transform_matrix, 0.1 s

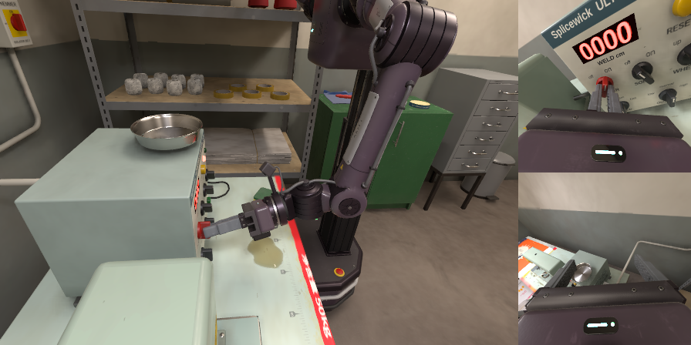R 488 72 632, 75 53 -40, 54 -84 -11, 110. L 466 545 134, 96 13 -24, -1 -87 -50, 10. Camera 427 937 503, -12 -85 -51, -99 11 5
right matrix: 0.387 0.537 0.749 0.488 0.133 -0.837 0.531 0.072 0.912 -0.106 -0.395 0.632; gripper: 0.110
left matrix: 0.270 -0.006 0.963 0.466 -0.481 -0.867 0.129 0.545 0.834 -0.498 -0.237 0.134; gripper: 0.010

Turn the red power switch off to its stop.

right matrix: 0.386 0.537 0.750 0.488 0.132 -0.837 0.532 0.072 0.913 -0.106 -0.394 0.632
left matrix: 0.269 -0.010 0.963 0.465 -0.481 -0.868 0.125 0.543 0.835 -0.497 -0.238 0.134; gripper: 0.007
